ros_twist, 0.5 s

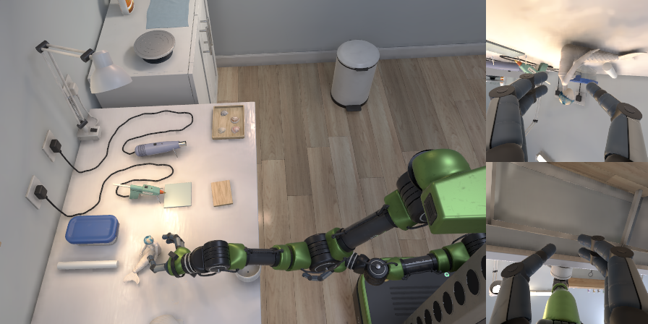R 54 512 656, -12 94 -31, -94 -21 -28, 33, tips 0 -26 145, 12 24 147, -12 25 147. L 59 985 839, 57 68 -46, -79 62 -5, 59, tips 0 39 145, 12 -37 146, -12 -37 147. Camera -463 649 2061, 57 5 -82, 0 -100 -6

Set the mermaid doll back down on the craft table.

right_twist: {linear: {x: 0.000, y: 0.000, z: 0.000}, angular: {x: 0.00, y: 0.00, z: 0.00}}
right_gripper: {position: 0.033}
right_thumb: {thumb_x: 0.000, thumb_y: 0.000, thumb_z: 0.000}
right_index: {index_x: 0.000, index_y: 0.000, index_z: 0.000}
right_middle: {middle_x: 0.000, middle_y: 0.000, middle_z: 0.000}
left_twist: {linear: {x: -0.033, y: -0.052, z: 0.086}, angular: {x: 0.00, y: 0.00, z: -0.01}}
left_gripper: {position: 0.059}
left_thumb: {thumb_x: 0.000, thumb_y: 0.000, thumb_z: 0.000}
left_index: {index_x: 0.000, index_y: 0.000, index_z: 0.000}
left_middle: {middle_x: 0.000, middle_y: 0.000, middle_z: 0.000}
